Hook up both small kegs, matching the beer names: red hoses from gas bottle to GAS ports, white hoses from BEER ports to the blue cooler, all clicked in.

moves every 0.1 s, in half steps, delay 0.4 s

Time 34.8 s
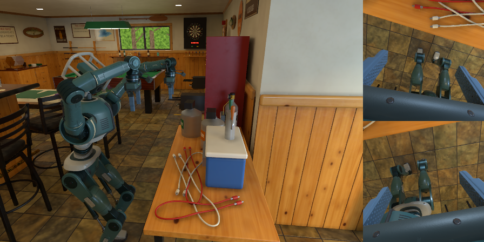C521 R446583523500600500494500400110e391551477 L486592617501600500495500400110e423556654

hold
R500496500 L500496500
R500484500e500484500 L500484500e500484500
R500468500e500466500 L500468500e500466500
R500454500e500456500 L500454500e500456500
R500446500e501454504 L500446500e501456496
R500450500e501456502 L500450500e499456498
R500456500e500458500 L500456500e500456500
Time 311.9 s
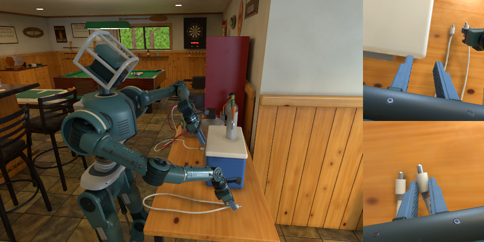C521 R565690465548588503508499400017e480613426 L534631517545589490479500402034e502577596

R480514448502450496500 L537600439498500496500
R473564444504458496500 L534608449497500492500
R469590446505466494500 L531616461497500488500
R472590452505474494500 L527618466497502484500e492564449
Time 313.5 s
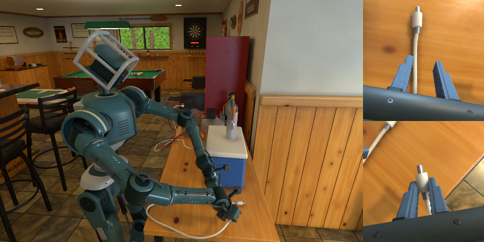C521 R557688444535586537573500432017e469616405 L556687479547588491482500402034e508607549

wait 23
R480500502
R460500503
R448502504e470490456
R446500507
R448500506
R452500506
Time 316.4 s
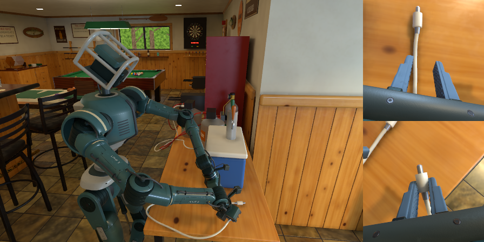C521 R556688444535586537573500432017e468616404 L556687479547588491482500402034e508607549

R470500505
R488500503
hold
R500500500
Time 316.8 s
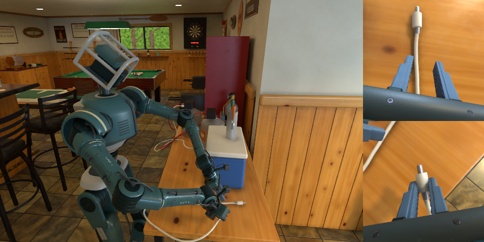C521 R544688445535586537573499432017e461614395 L556687479547588491482500402034e508608549

hold
hold
L535504507499494494500
L569510514499488488500
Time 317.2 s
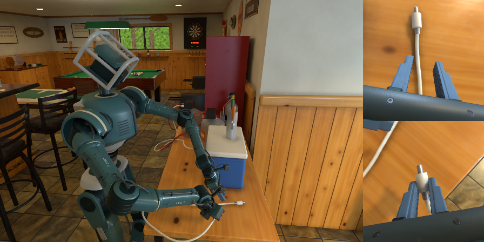C521 R540688446535586537573500432017e459614393 L556687479547588491482500402034e508608549

L584518517499486488500
L577524514499488488500
L559536507
L540544501498498496500
L526540498
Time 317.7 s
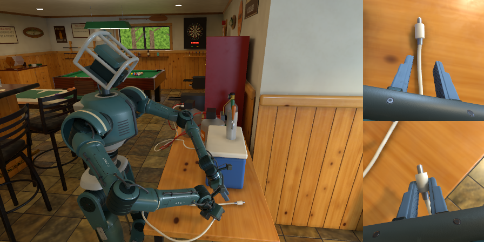C521 R541688446535586537573500432017e459614393 L563688481551586493486500401034e507609547

L516530499
L508518499
L504510500
hold
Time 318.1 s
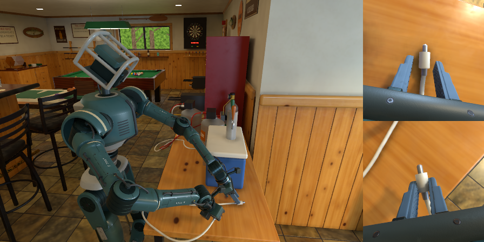C521 R541688446535586537573500432017e459614393 L576695483556583495492500400034e502616537

L502510500500500500466
hold
hold
hold
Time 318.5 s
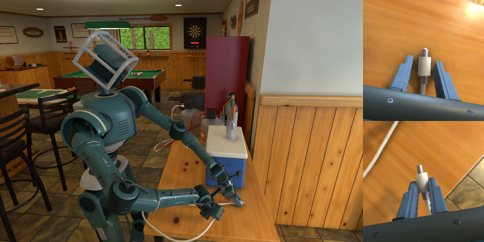C521 R540687446535586537573500432017e459614393 L578698482556582495492500400034e499619531

L502510502
hold
L500506502
L494486502
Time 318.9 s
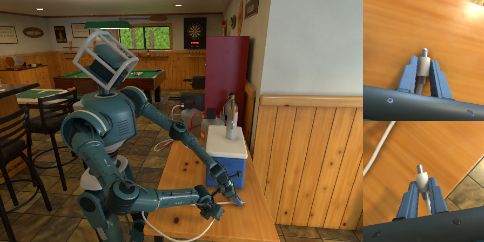C521 R540688446535586538573500432017e459614393 L578698482556582495492500400019e498619531

L484462503e538462551
R485478489500508500500 L478434502500504502500
R459446471500520500500 L474418498501510506500
R442424457500528502500 L474402496501518512500
